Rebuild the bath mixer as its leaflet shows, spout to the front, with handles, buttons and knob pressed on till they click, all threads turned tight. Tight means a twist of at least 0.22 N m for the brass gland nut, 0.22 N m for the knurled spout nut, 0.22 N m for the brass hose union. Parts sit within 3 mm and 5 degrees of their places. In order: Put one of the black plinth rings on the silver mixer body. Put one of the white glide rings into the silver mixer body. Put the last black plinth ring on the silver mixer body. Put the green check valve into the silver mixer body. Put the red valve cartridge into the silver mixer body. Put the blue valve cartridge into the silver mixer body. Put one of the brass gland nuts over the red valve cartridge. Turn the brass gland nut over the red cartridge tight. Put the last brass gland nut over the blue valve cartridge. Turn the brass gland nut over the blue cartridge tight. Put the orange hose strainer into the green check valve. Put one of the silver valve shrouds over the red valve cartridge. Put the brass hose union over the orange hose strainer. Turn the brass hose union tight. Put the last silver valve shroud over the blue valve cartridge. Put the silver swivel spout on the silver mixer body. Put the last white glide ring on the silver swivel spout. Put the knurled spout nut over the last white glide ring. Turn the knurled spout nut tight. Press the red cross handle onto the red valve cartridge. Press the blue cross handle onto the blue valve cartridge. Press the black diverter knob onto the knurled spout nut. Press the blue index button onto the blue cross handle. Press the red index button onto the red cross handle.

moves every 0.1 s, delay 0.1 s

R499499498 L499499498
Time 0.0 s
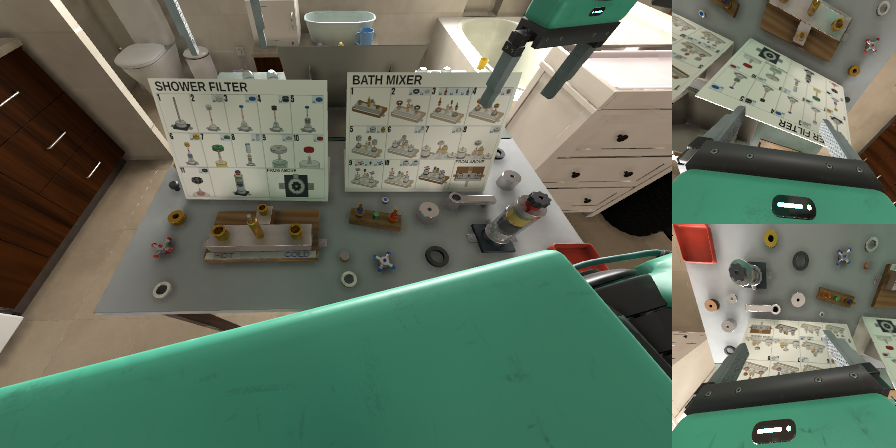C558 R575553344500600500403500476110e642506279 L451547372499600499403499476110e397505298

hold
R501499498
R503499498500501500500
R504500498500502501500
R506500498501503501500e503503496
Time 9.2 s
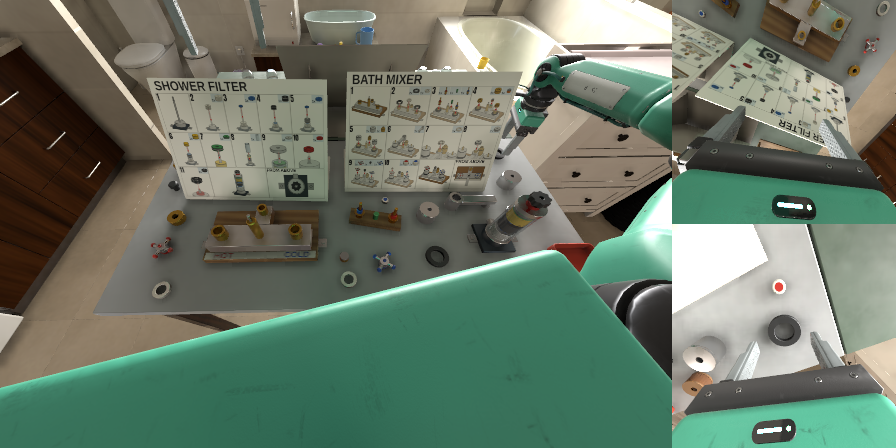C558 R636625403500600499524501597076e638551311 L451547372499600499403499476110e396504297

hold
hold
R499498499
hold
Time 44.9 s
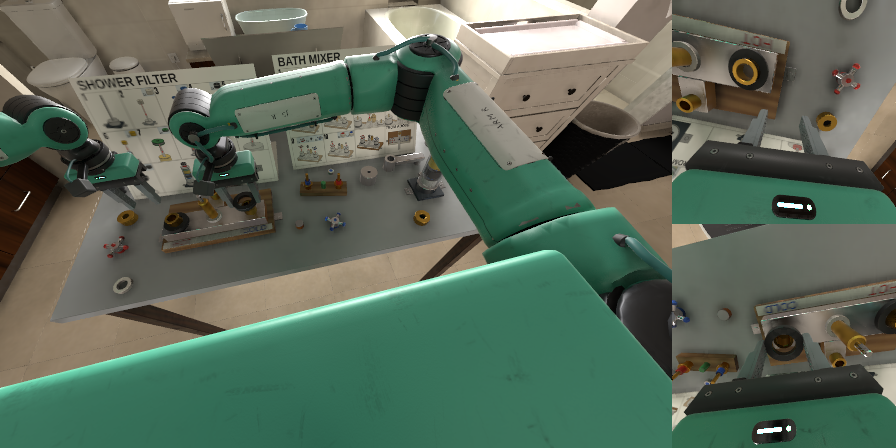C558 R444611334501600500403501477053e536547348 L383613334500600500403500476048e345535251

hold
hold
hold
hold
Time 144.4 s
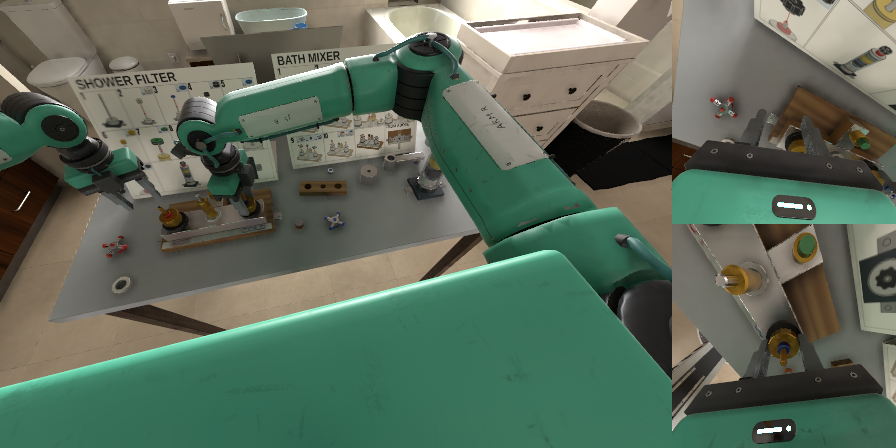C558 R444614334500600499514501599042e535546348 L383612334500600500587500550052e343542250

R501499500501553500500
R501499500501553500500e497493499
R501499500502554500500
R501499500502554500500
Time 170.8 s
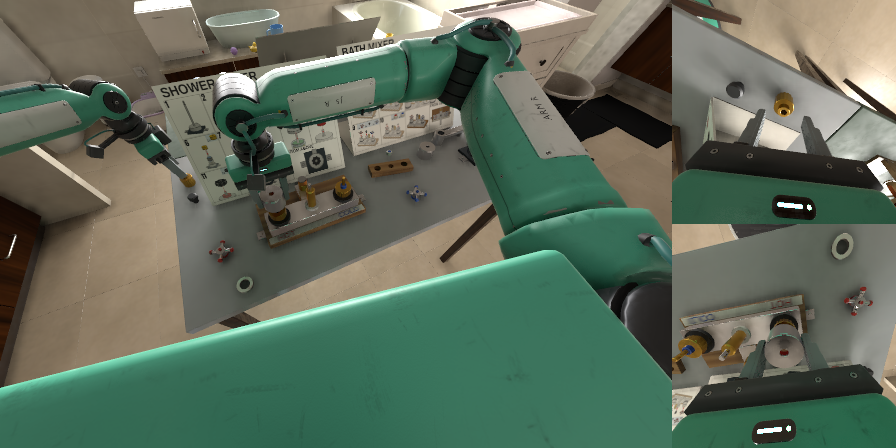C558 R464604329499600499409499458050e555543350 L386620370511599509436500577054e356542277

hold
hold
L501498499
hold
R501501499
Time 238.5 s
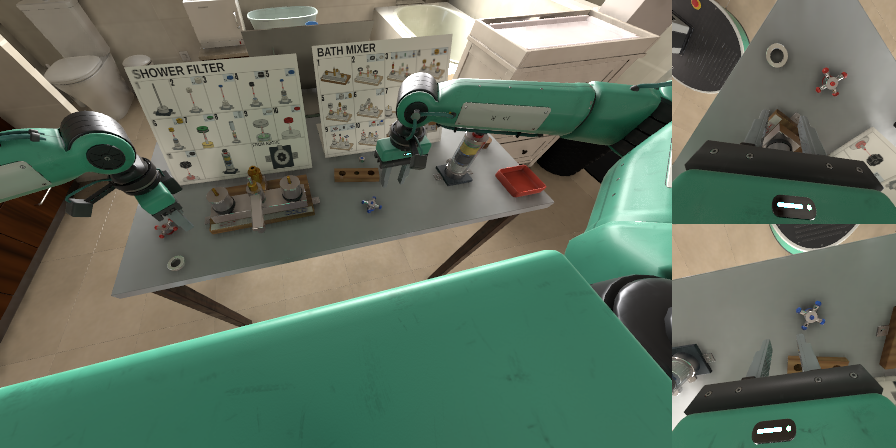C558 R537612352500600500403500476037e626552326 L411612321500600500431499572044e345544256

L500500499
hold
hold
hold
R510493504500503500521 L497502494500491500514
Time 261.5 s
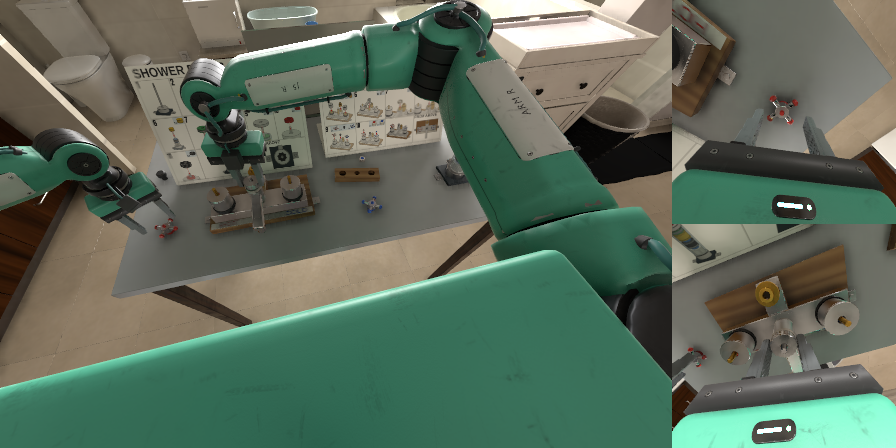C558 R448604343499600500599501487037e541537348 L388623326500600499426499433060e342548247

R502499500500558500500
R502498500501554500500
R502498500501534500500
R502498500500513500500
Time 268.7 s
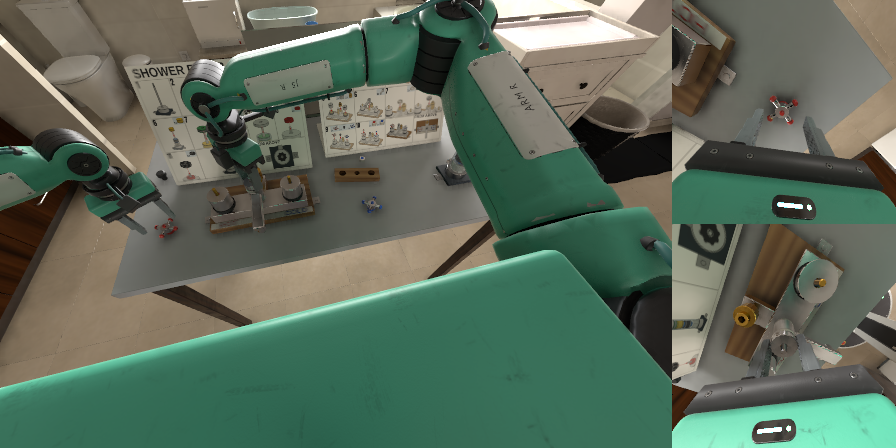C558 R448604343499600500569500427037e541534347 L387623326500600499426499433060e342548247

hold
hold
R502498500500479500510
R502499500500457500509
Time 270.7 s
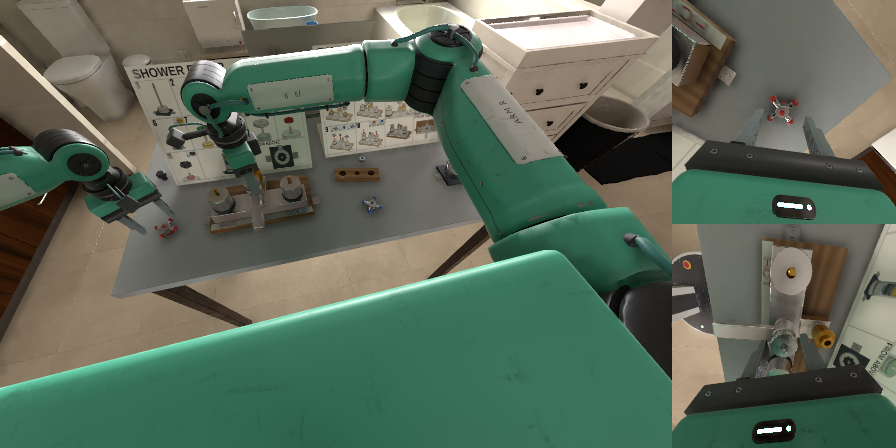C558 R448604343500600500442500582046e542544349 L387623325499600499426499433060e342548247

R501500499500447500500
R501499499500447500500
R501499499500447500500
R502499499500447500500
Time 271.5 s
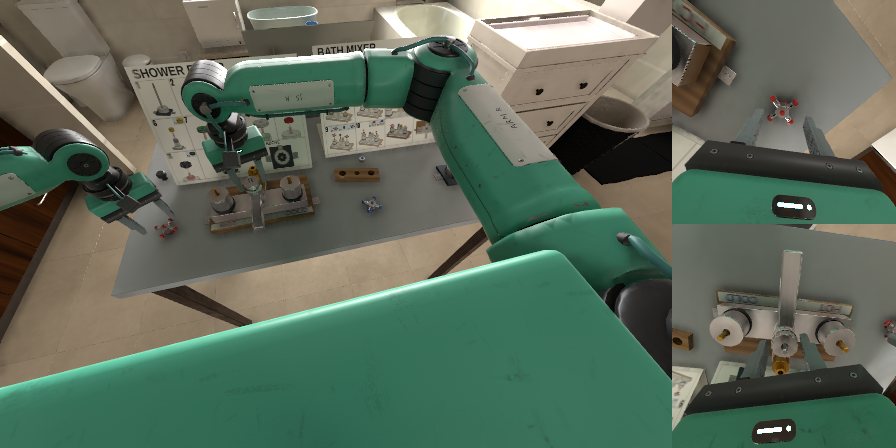C558 R448604343499600500419499442046e542548349 L387623325499600499426499433060e342548247

R501499499500468500500
hold
hold
R502499499501500500460
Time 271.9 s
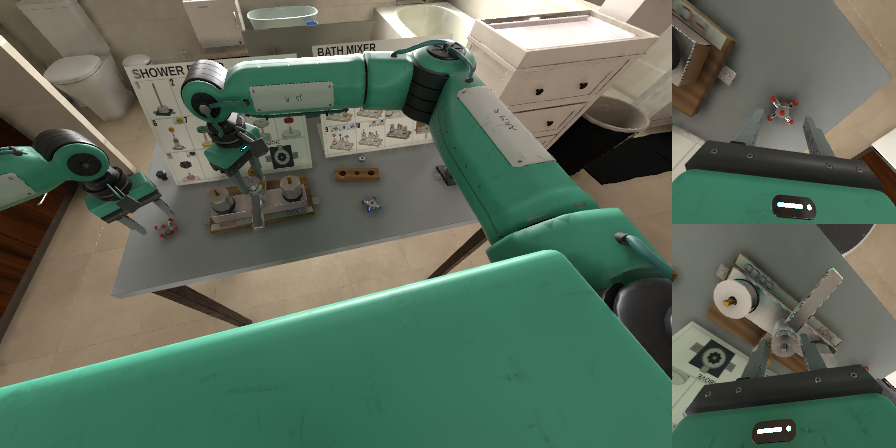C558 R448604343499600500454499411046e542549349 L387623325499600499426499433060e342548247

R502499499501500500460
R501499499500500500460
hold
R501499500500504500500
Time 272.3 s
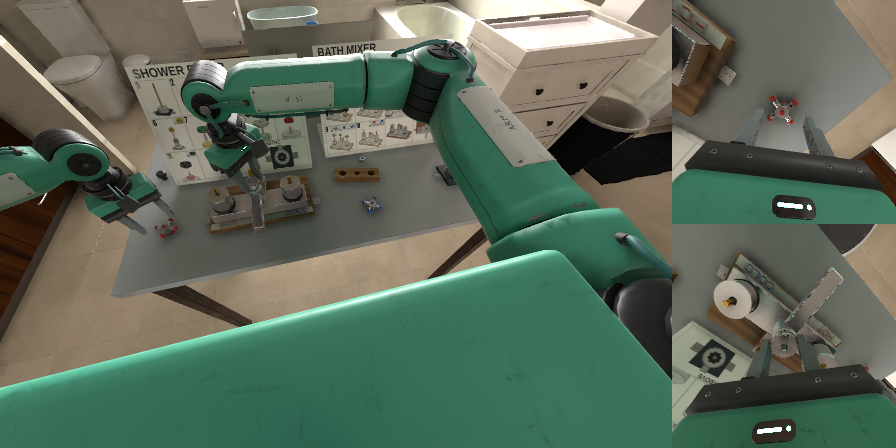C558 R448604343499600500454500411038e542549349 L387623326499600499426499433060e342548247

R501499500500522500500e498496499
R501499500500542500500
R501499500500552500500
R501499500500553501500
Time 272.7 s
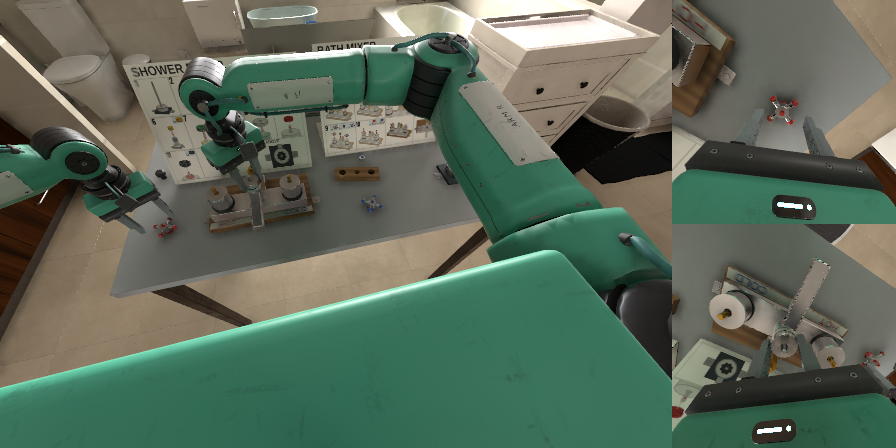C558 R448603343500600500423500437038e542546349 L387621326499600499426499433060e342548247

R501499500500553501500
R502499500500554501500
R502499500500555501500
R502499500500554501500
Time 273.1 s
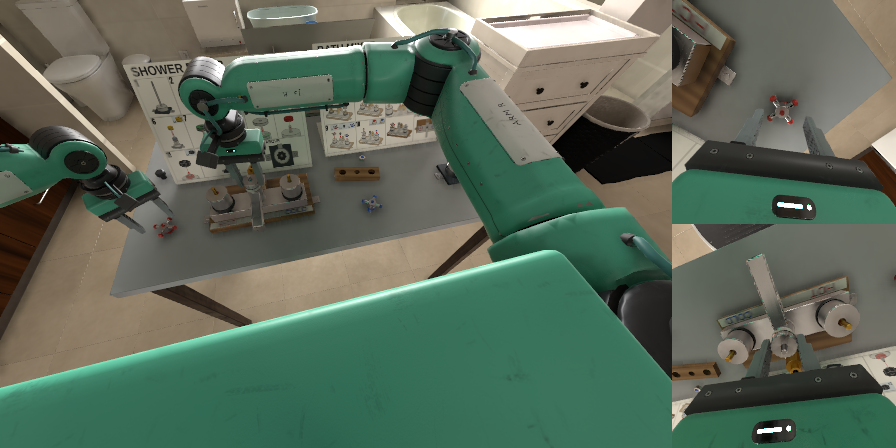C558 R448603343500600500400500509038e542545349 L387622326499600499426499433060e342548247

R502499500501554501500
R502499500501554501500
R502499500501553501500
R502499500500554501500
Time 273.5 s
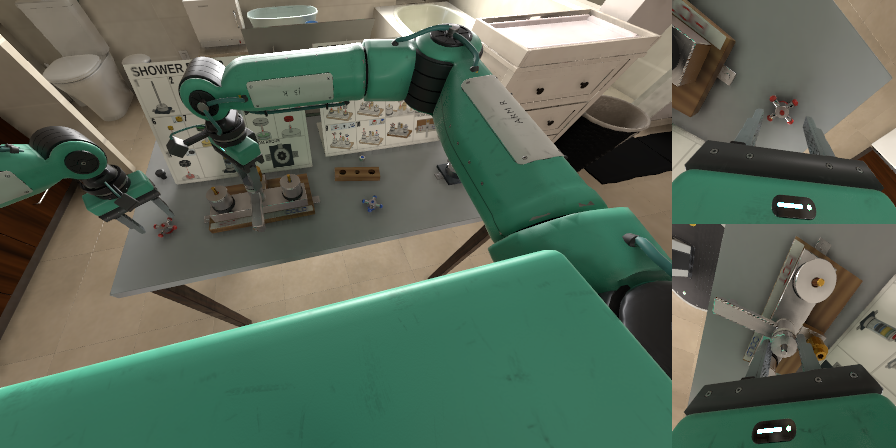C558 R448603343499600500429500570038e542544349 L388622326500600499426499433060e342548247

R502499500500554500500
R502499500501553500500
R502499500500554500500
R502499500500554500500
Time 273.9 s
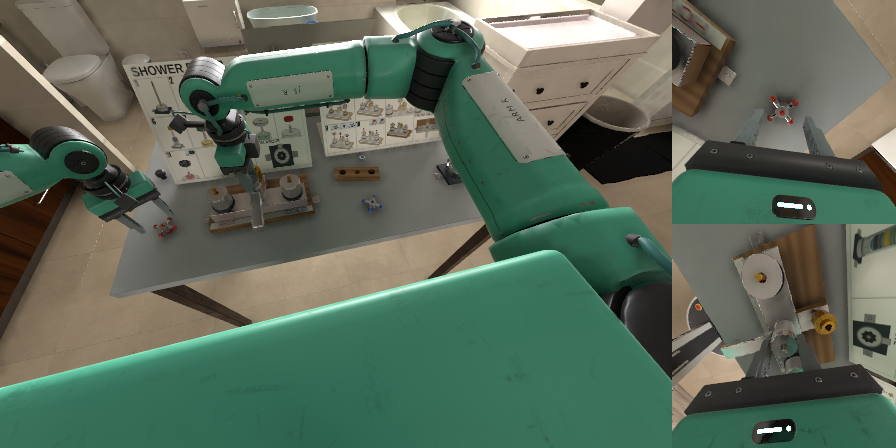C558 R448603343499600500509500600038e542542349 L388622326499600499425499433060e342548247

R502499500500553500500
R502499500500554500500
R502499500500554500500e498491499
R502499500500554500500
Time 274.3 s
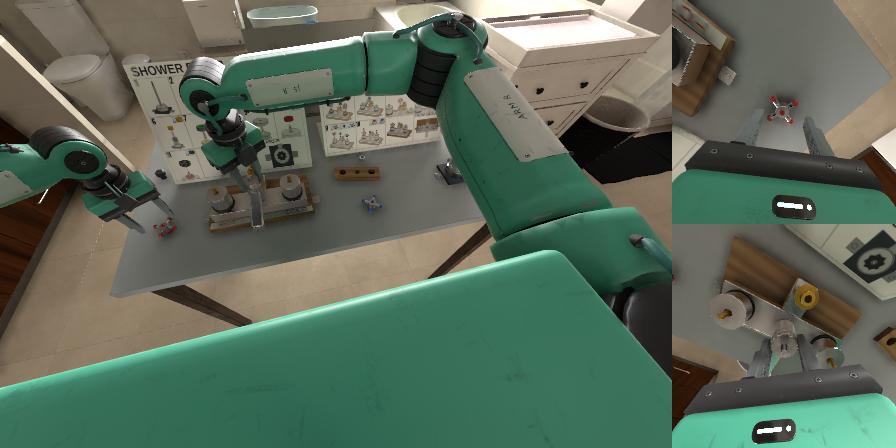C558 R448604343499600500577501564038e542540348 L387622326499600499426499433060e342547247

R502499500500553500500
R502499500500554500500
R502499500500554500500
R502499500500554501500
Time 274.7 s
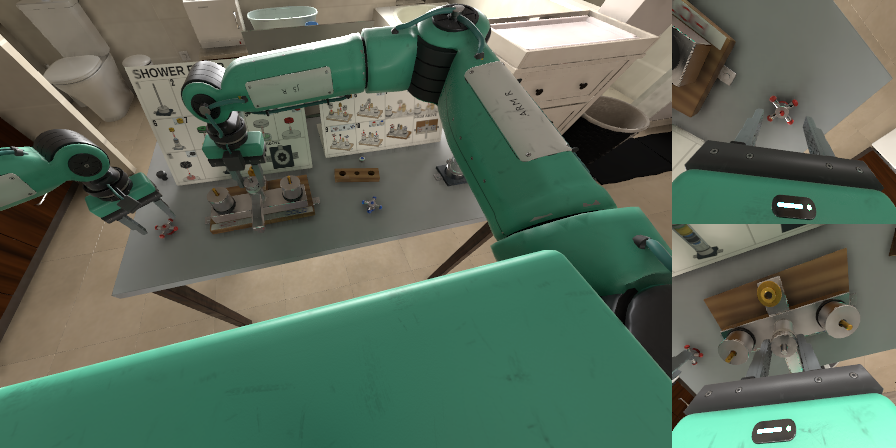C558 R448605343499600500600501491038e541538348 L387623326500600499426499433060e342548247

R502499500500554501500
R502499500500550500500
R502499500501532500500
R501499500501512500500
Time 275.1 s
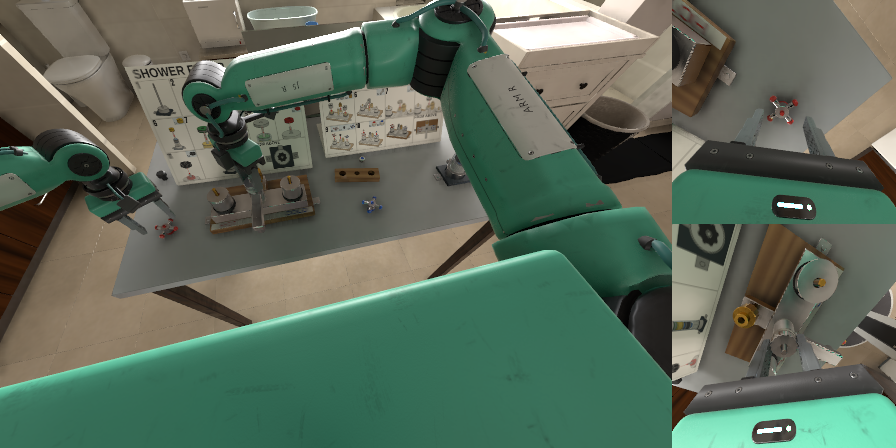C558 R448605343499600500573500431038e541536348 L387623326499600499426499433060e342548247

hold
hold
R501499500500477500510
R501499500500454500509
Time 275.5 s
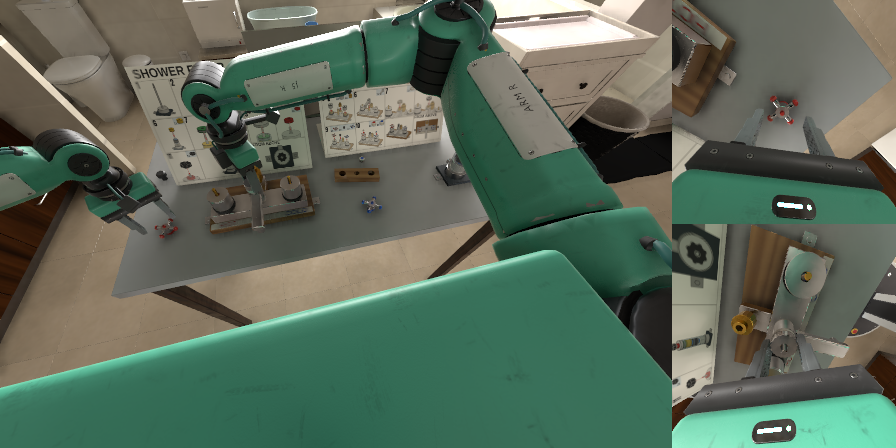C558 R448605343499600500567500426038e541536348 L387623326499600499425499433060e342548247

R502499500500444500500
R501499498501442500500
R501499498501443500500
R501499499500443500500
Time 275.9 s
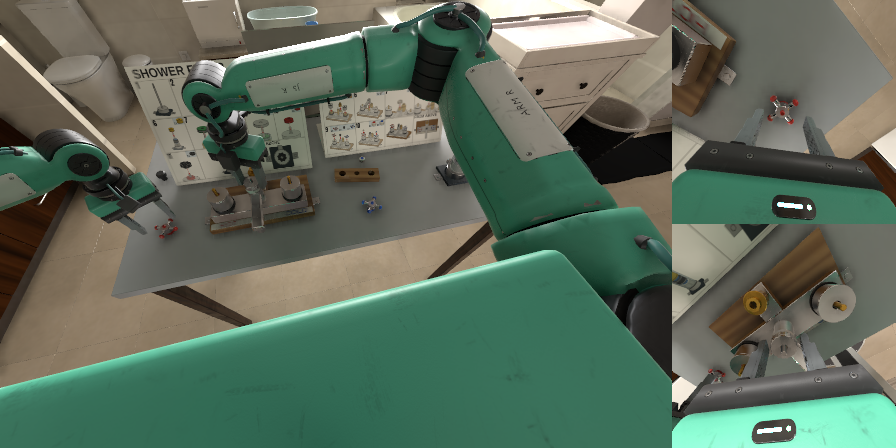C558 R448605343499600500599501488047e541539348 L387623325499600499426499433060e342548247

R502500499500443500500
R502500499500444500500
R501499499500444500500
R501499499500444500500e498503500
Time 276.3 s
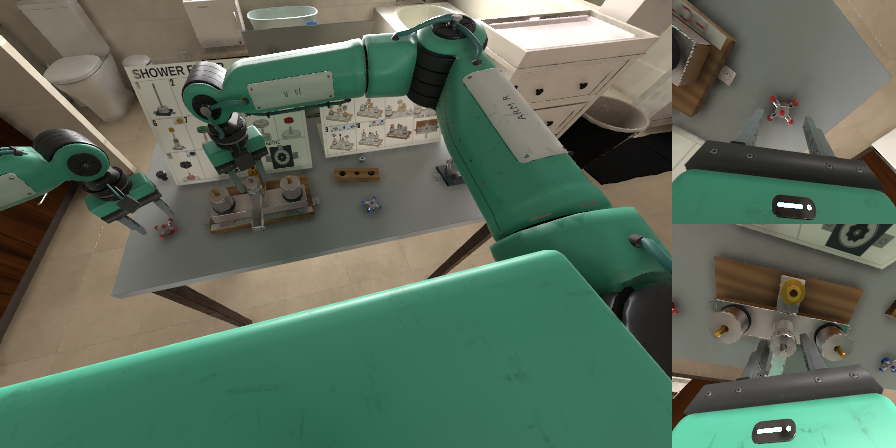C558 R448605343499600500576500565047e542542349 L387623325499600499426499433060e342548247

R501499499500444500500
R501499499500444500500
R501499499500443500500
R501499500500443500500
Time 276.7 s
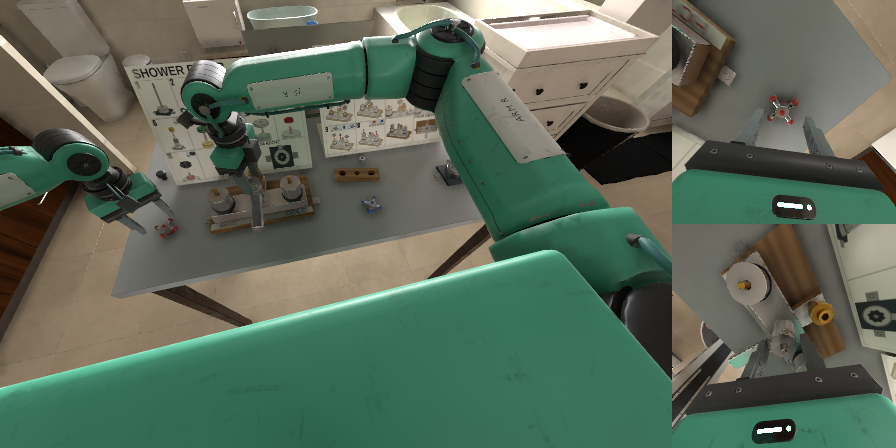C558 R448605343499600500503500600047e542543349 L387623326499600499426499433060e342548247

R501499500500443500500
R502499499500444500500
R502499499500444500500
R501499499500443500500
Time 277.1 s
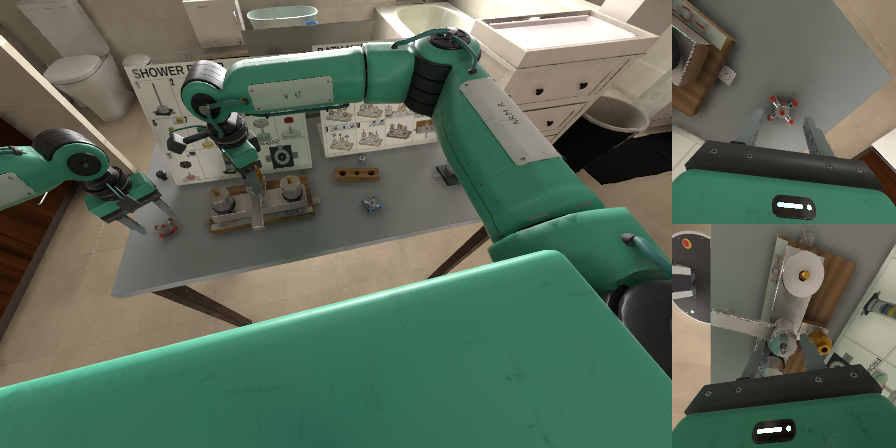C558 R448604343499600500421499562047e542546349 L387623325499600499426499433060e342548247

R501499499500443500500
R501499499500443500500
R501499499500444500500
R501499499500443500500e500502500
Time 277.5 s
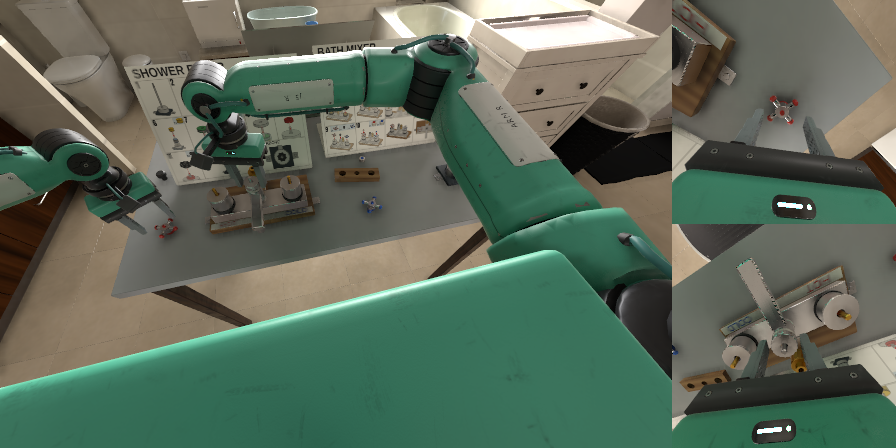C558 R448604343499600500401499484047e542548349 L387623325499600499426499433060e342548247

R501499499501443500500
R501499500501447500500
R501500499500466500500
hold
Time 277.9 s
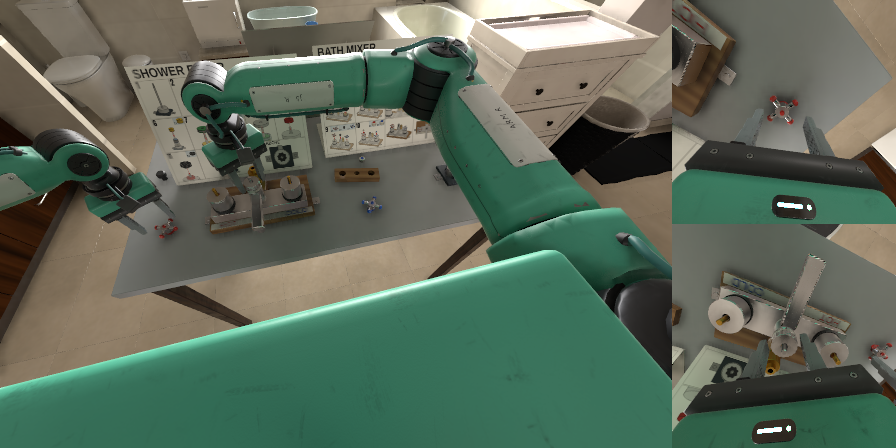C558 R448605343499600501436500423047e542548349 L387623326499600499426499433060e342548247

R502499499
R502499499500500500460
R501499499500500500460
R501499499500500500460
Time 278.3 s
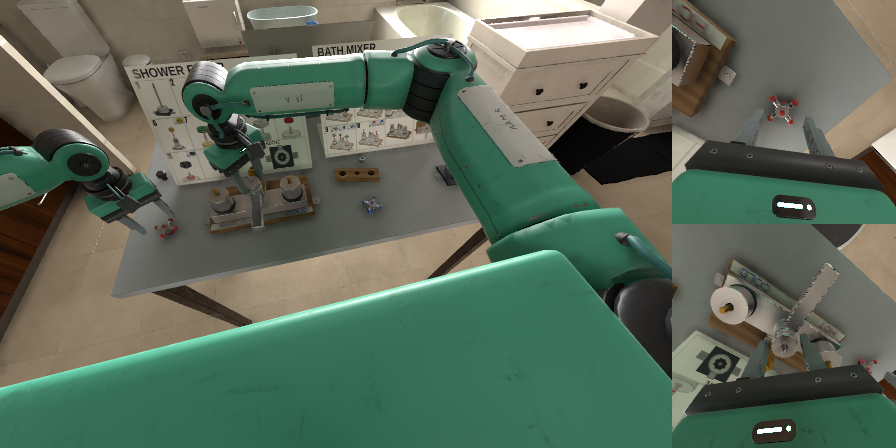C558 R448605343499600500445500416045e542549349 L387623325499600499426499433060e342548247

R501499500500501500490
R501499500500504500490
R501499500500523500490
R501499500500544500500
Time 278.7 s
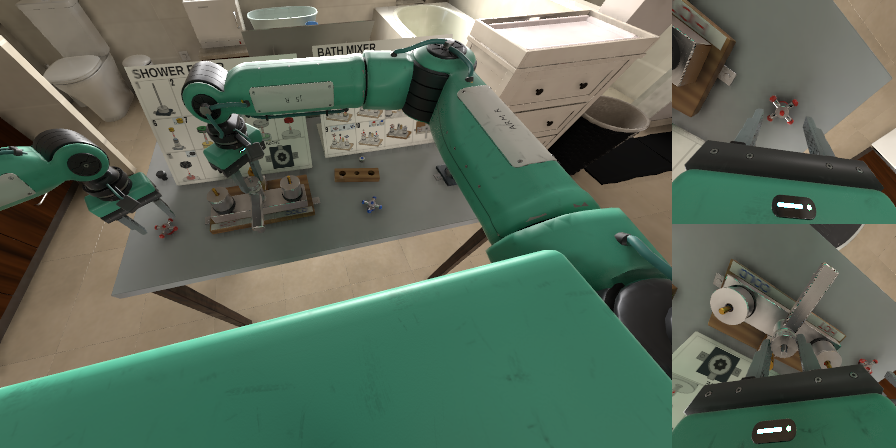C558 R448605343499600500443500418037e542549349 L387623326499600499426499433060e342548247

R501499500500554500500
R501499500501557500500
R501499500501558500500
R502499500500557500500e499493499
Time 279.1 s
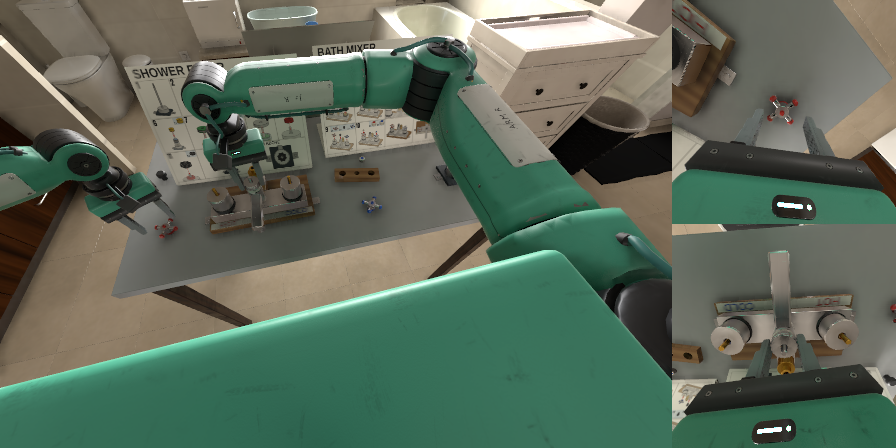C558 R448605343499600500403499475037e542548349 L387623326499600499426499433060e342548247

R502499500500557501500
R502499500501557500500
R502499500501557500500
R502499500500556501500
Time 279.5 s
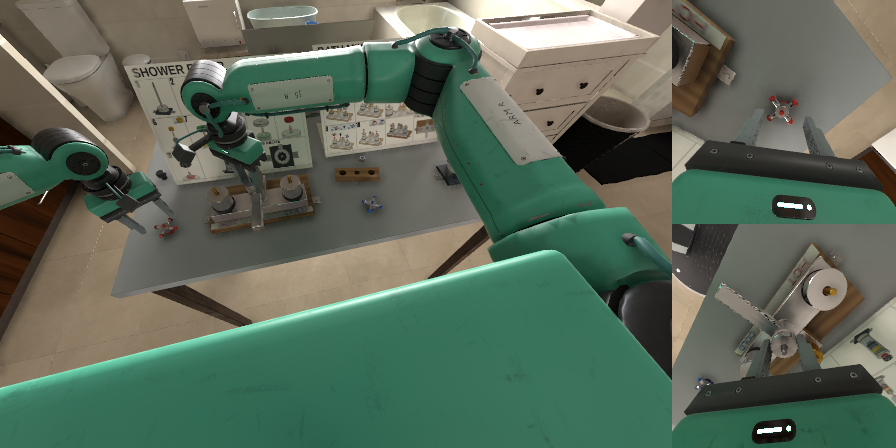C558 R448604343500600500423500564037e542544349 L387622326499600499426499433060e342548247

R502499500500556501500
R502499500501556500500
R502499500500557500500
R502499500500558500500
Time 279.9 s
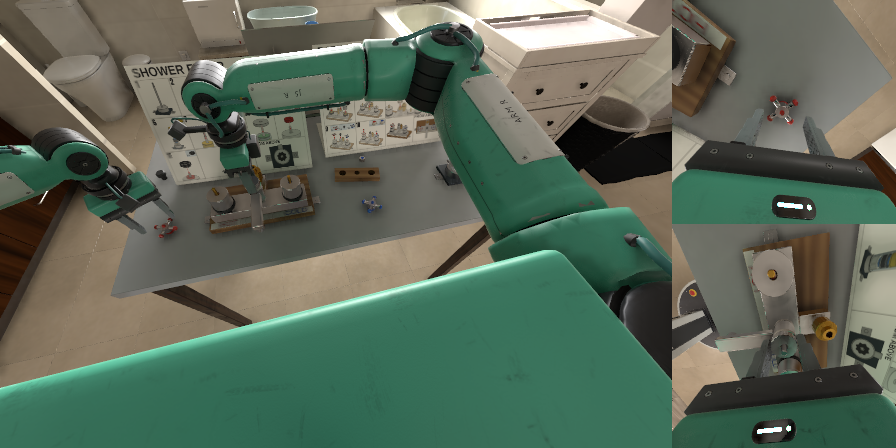C558 R448604343499600500484500599037e542544349 L387622326499600499426499433060e342548247

R502499500500557500500
R502499500500556500500
R502499500500557500500
R502499499500557500500
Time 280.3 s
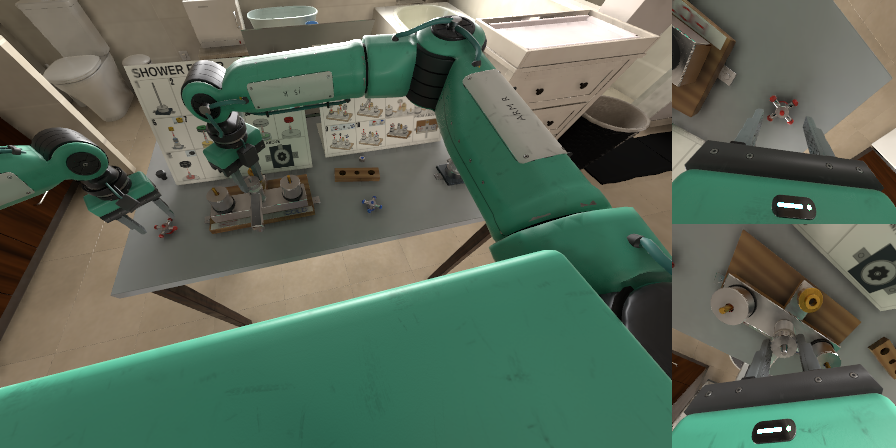C558 R448605343499600500563500578037e542542349 L387622326499600499426499433060e342548247

R502499499500557500500
R502499499500557500500
R502499499500557501500
R502498499500554501500e499493499
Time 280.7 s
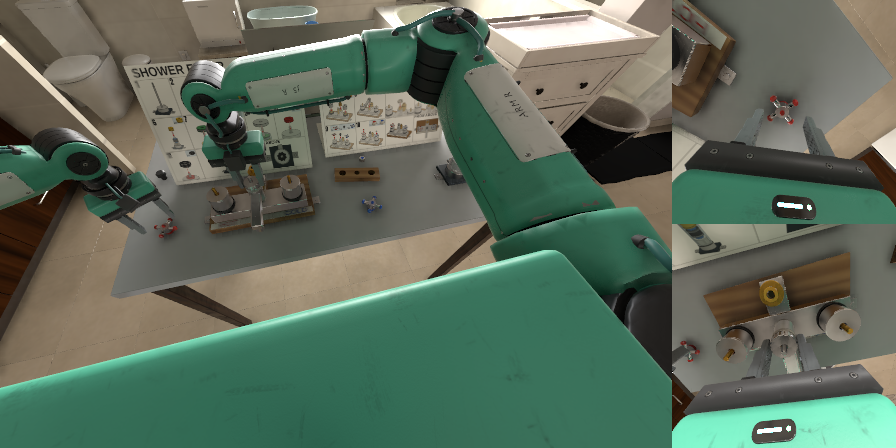C558 R448605343499600500600501506037e541539348 L387622326499600499426499433060e342548247

R501499499500484500500
hold
hold
hold
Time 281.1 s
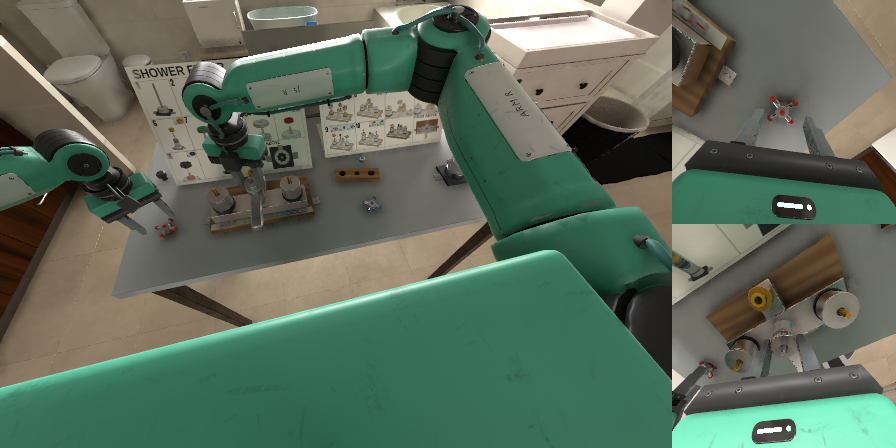C558 R448605343499600500600501496037e541539348 L387623325500600499426499433060e342548247

hold
L502508500
L503518501501501500500
L503521501
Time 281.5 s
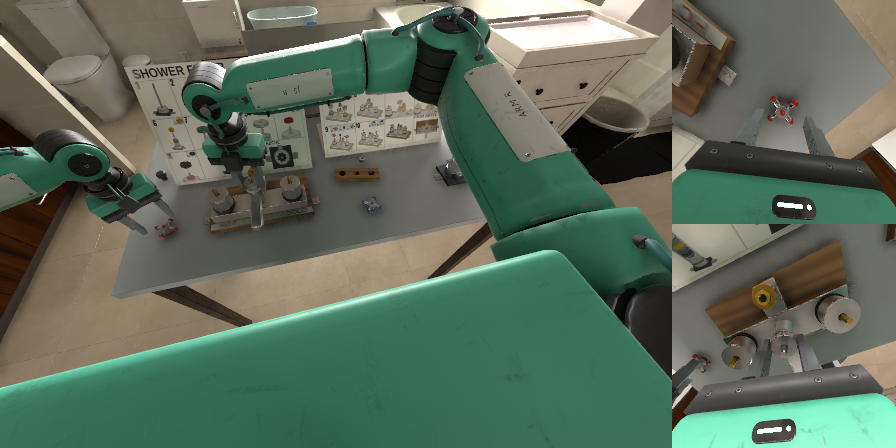C558 R448605343499600500600501500037e541539348 L388624326500600499426499433060e342548247

L502518500
L501510499
hold
hold
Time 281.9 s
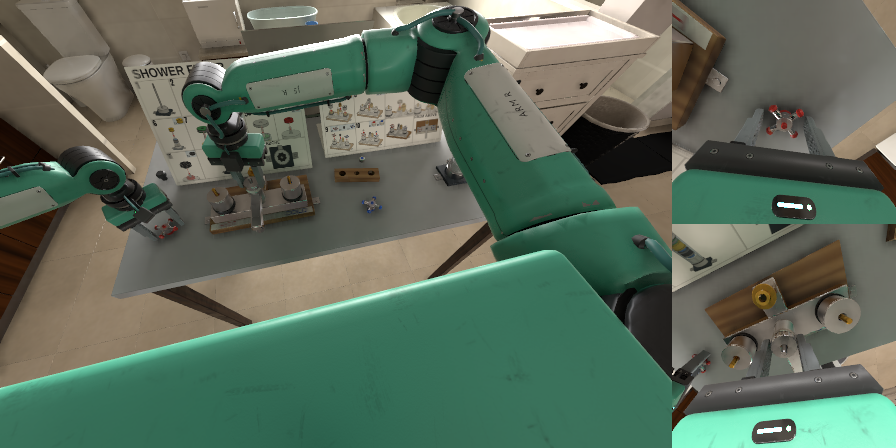C558 R448605343499600500600501500037e541539348 L388632326500600500425500434060e342551249

L501498499500500500460
L501499499500500500460
L501499500500500500460
hold
hold
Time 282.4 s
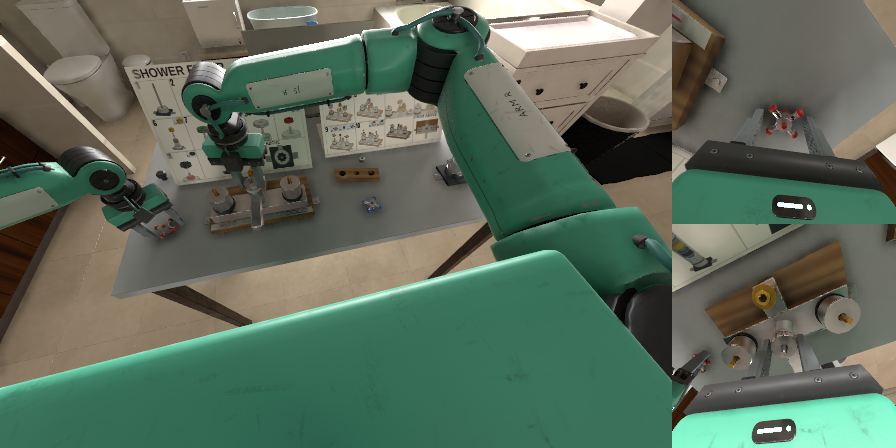C558 R448605343499600500600501500037e541539348 L388632326500600500425500434054e342551249

L501499499500500500460
L501499499500500500490
L501499499500500500490
L501499499500500500490
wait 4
R501499499500499500511
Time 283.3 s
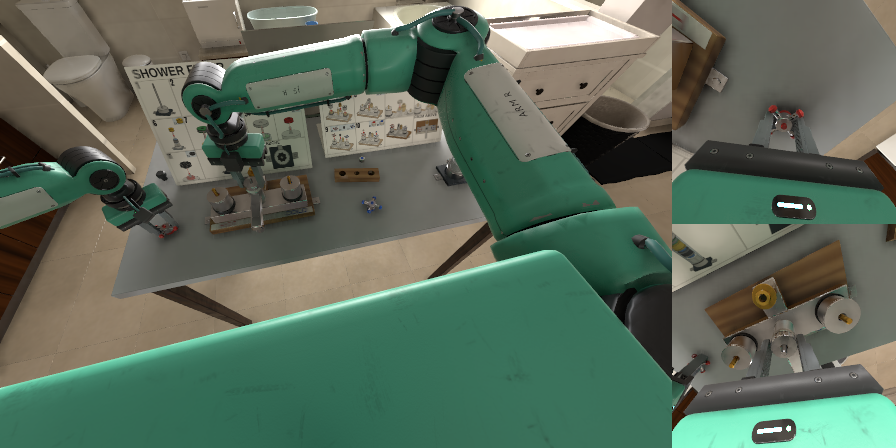C558 R448605343499600500600501500037e541539348 L388632326500600500425500434030e342551249

hold
R501499499500500500500
hold
R502493499 L502493499
R502482499500500499500 L503482499
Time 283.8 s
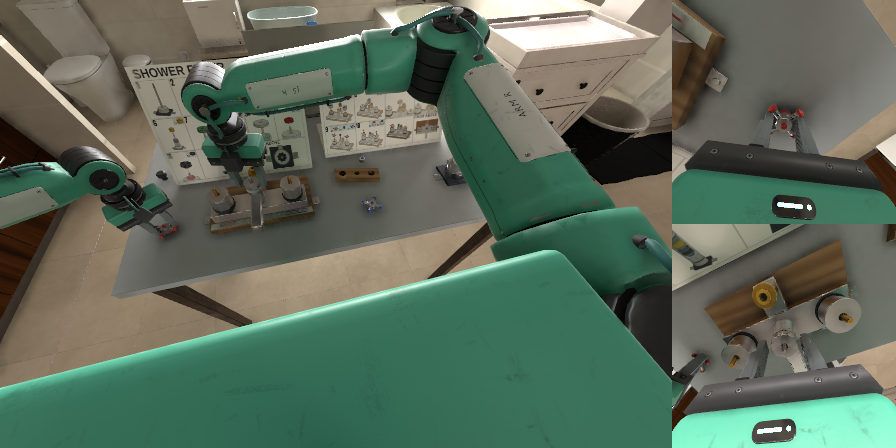C558 R448605343499600500600501500048e541539348 L388632326500600500425500434030e342551249

R506471499500496499500 L509470501500498500500
R514465500500488500500 L518461505500495500500
R528471501499477500512 L527457508500493500500e507483518
R542484502499467500500 L532456509500492500500e509479521
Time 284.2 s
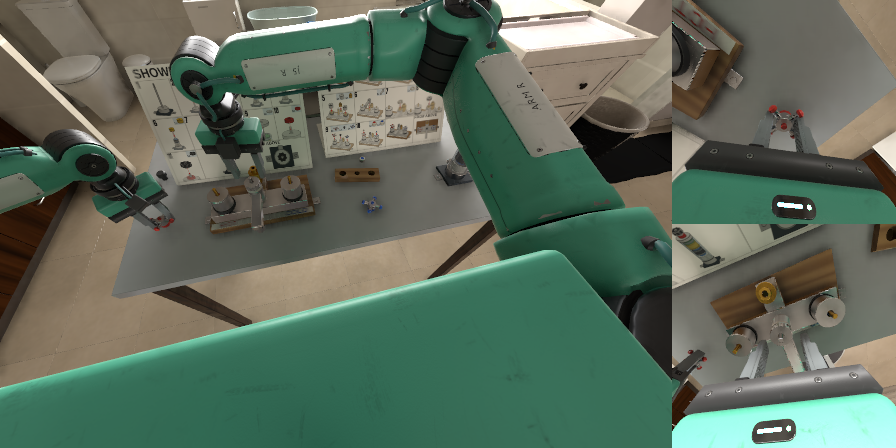C558 R452593343500600500599500512048e548533348 L393619328500600500428500431030e344546252

R550496501499462500500 L533457509500491500500
R554502500500462500500 L534458509500491500500
R553506500500464500500 L536463510500491500500
R553511501499464499500 L540469511500492500500
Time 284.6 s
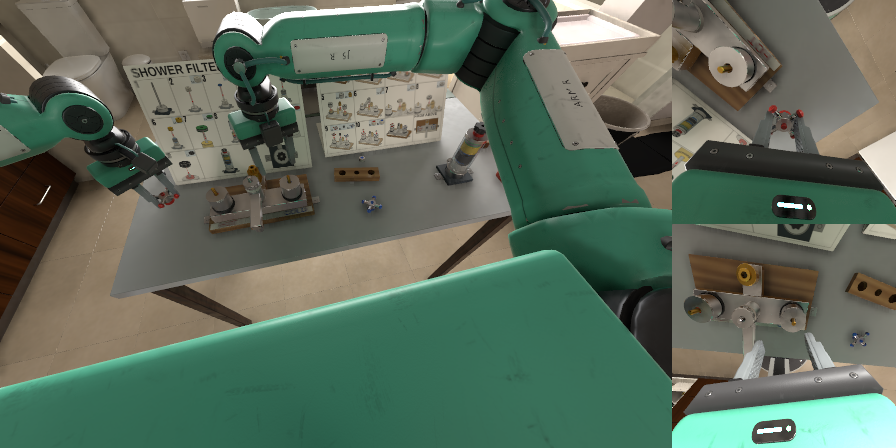C558 R472591344500600500579500562060e568536349 L406601332500600500438500422030e348537261

R552516501499464499500 L543480512500492500500
R551520501499465500500 L543494513500493499500e523489536
R550523500500464500500 L535506510500495499500
R549524500500465500500 L518513505
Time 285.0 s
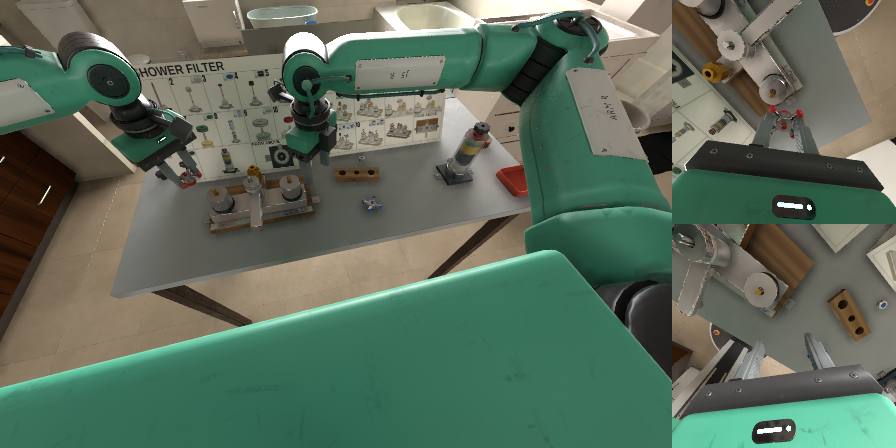C558 R494599345500600500537500593060e589544346 L423595337500600500447500415030e356533275

R547525500500465500500 L505513500
R546525500499465499500e545513482
R546525500499466499500
R544526500500467500500
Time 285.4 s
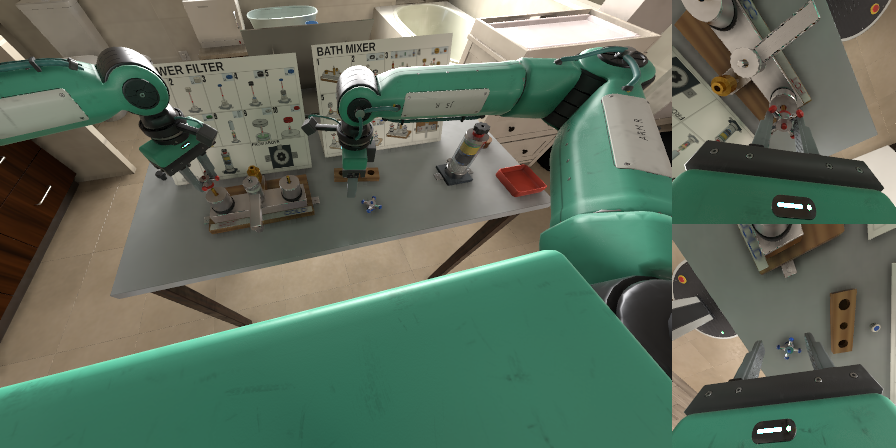C558 R511608345500600500493500600060e604549340 L426599338500600500448500415030e357534276

R533525500500475500500 L500499500
R517521500500488500500
R504514499
R500507499 L499500499500499500500
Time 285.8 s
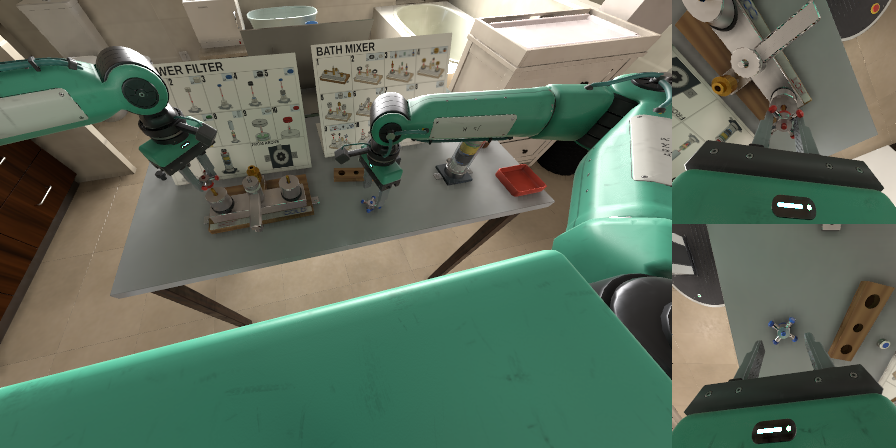C558 R524619346500600500459500591060e616554333 L426599338500600500448500415030e356534276

R500501499
hold
hold
hold
hold
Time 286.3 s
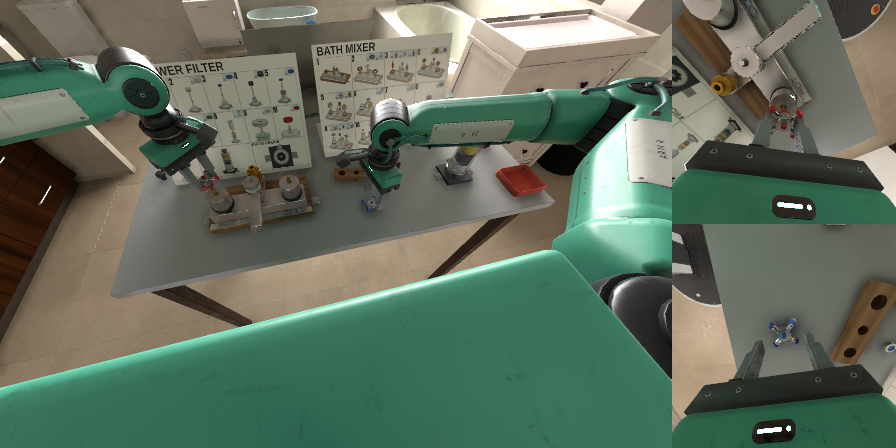C558 R525621346500600500459500591060e616555333 L426599338500600500448500414030e356535276

R498499499 L499499498
hold
L499499499
hold
hold
